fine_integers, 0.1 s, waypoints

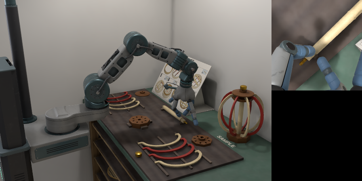R 653 -105 65, 1 13 -99, 100 -8 0, 13, tips 0 -17 156, 122 0 140, 0 14 154, -122 0 140. Base. Camera -287 -1317 753, 45 82 -35, 87 -49 -2
65256,-10462,6485,-22466,-20647,-1389,1264,0,-1739,15571,12209,0,13981,0,1425,15426,-12209,0,13981,0,0,0

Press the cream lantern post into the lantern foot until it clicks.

65230,-10496,6519,-22460,-20654,-1387,2446,0,-2178,15761,12420,0,13834,0,2174,15764,-12420,0,13834,3,0,5
